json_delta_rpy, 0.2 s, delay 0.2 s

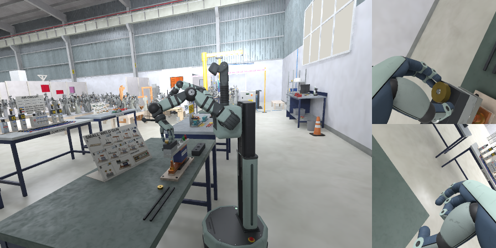R 511 -409 313, 0 0 -100, 98 -20 0, 26, tips 13 13 91, 13 66 91, 5 37 62, -8 34 55. L 467 358 229, 0 0 -100, 74 -67 0, 36, tips 12 -15 104, 19 -64 106, 5 -63 105, -8 -34 55. Base. Camera 391 1399 518, -3 -98 -19, -100 4 -6

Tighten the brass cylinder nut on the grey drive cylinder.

{"left": {"position": {"x": 0.1, "y": 0.5, "z": -0.5}, "rotation": {"roll": 0.1, "pitch": 0.0, "yaw": -0.5}, "grip": 0.33, "thumb": {"thumb_x": 0.0, "thumb_y": -2.0, "thumb_z": 0.0}, "index": {"index_x": 0.0, "index_y": 2.0, "index_z": 0.0}, "middle": {"middle_x": 0.0, "middle_y": 2.0, "middle_z": 0.0}}}
